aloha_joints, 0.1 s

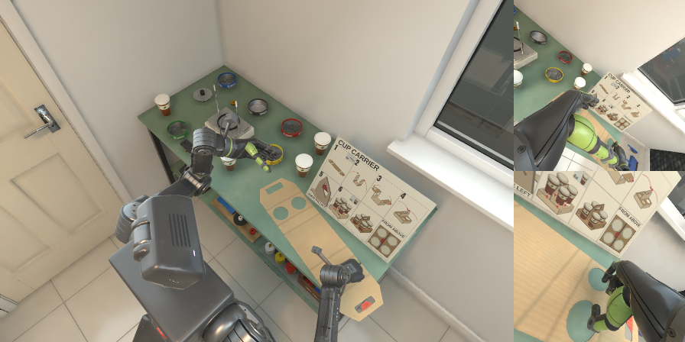R joints 18 35 -29 107 13 -78 46, 491 -250 24, 1 0 -100, 98 -22 1, 29, tips 16 17 107, 16 78 108, 6 44 74, -10 40 66, -22 39 60. L joints 55 18 -10 129 49 -114 115, 462 95 419, 28 -87 -40, -78 -45 43, 96, tips 15 12 123, 21 -106 124, 4 -106 125, -13 -107 122, -28 -104 102. Torso joints 432. Base. Camera -13 -353 1266, 40 43 -81, 71 -70 -3
[0.959, 0.317, -0.180, 2.250, 0.855, -1.996, 2.014, 1.00, 0.015, 0.012, 0.123, 0.021, -0.106, 0.124, 0.004, -0.106, 0.125, -0.013, -0.107, 0.122, -0.028, -0.104, 0.102, 0.312, 0.609, -0.499, 1.876, 0.229, -1.358, 0.811, 0.30, 0.016, 0.017, 0.107, 0.016, 0.078, 0.108, 0.006, 0.044, 0.074, -0.010, 0.040, 0.066, -0.022, 0.039, 0.060, 0.432, 0.000, 0.000, 0.000]

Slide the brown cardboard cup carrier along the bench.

[0.959, 0.317, -0.180, 2.250, 0.855, -1.996, 2.014, 1.00, 0.015, 0.012, 0.123, 0.021, -0.106, 0.124, 0.004, -0.106, 0.125, -0.013, -0.107, 0.122, -0.028, -0.104, 0.102, 0.306, 0.608, -0.500, 1.861, 0.225, -1.340, 0.811, 0.30, 0.016, 0.017, 0.107, 0.016, 0.078, 0.108, 0.006, 0.044, 0.074, -0.010, 0.040, 0.066, -0.021, 0.039, 0.060, 0.432, 0.000, 0.000, 0.000]
